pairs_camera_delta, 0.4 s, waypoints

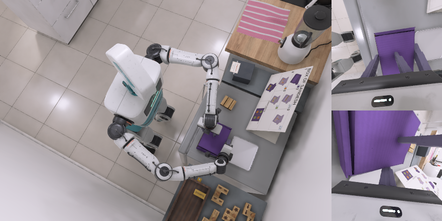R 382 189 1473, 38 -41 83, 25 -82 -52, 0. L 262 130 1456, 16 32 94, 88 39 -28, 58. Base. Camera 2388, -9 -29 -95

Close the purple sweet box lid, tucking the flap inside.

R: position x=+0 y=+0 z=+0 | L: position x=+1 y=+2 z=+8 rotation rx=+3.3 ry=-6.6 rz=+1.7 grip=-1 | base forward=+0 left=+0 turn_left=+0.0
